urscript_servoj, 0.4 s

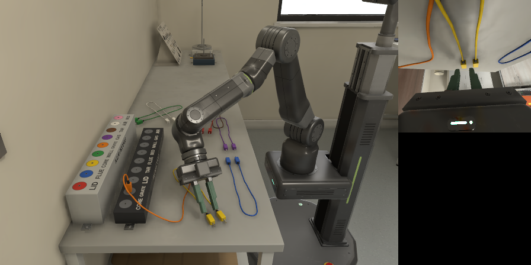R joints -39 40 66 48 66 90, 463 465 38, -26 66 -70, -93 -37 0, 22. Torso joints 253. Base. Camera 494 1053 567, -1 -89 -46, -100 1 0
servoj([-0.6797, 0.7040, 1.1569, 0.8358, 1.1563, 1.5652])
rq_move(204)
set_torso([0.253])
set_base([0.000, 0.000, 0.0000])

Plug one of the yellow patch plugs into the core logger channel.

servoj([-0.6963, 0.7309, 1.1695, 0.8473, 1.1152, 1.5492])
set_base([0.000, 0.000, -0.0001])
